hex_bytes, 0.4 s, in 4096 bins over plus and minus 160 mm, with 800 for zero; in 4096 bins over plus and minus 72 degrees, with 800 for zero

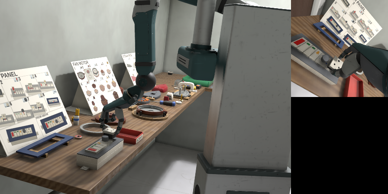R -95 416 1230, -2 100 -3, -94 -1 35, 25, tips 16 19 124, 16 74 125, 6 45 63. Base. Camera 504, 2 22 98, 100 -10 0

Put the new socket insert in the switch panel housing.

7FB7F987A7F57F97F2E66800800800800800800800800800800800800
